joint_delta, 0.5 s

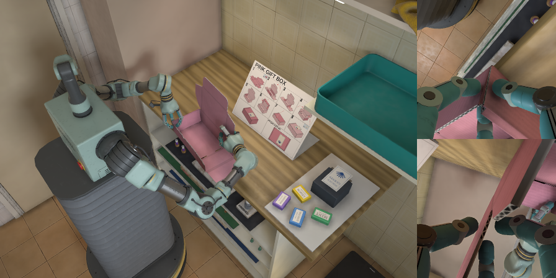R joints 28 30 -19 79 131 -79 -132, 555 -132 903, 26 95 -20, -93 29 20, 22, tips 0 -19 146, 16 10 145, -16 9 146. L joints 44 27 -48 112 112 -135 2, 429 100 855, -2 -21 -98, 38 90 -20, 16, tips 0 16 146, 14 -7 146, -13 -10 146. Torso joints 385. Base. Camera -184 -1024 2191, 38 53 -76, 78 -63 -5

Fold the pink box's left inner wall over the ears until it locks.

R530494491452538434464488t500507500i495497501m506496501 L499500500499500500500497t500499499i499500500m500503499 B500500500
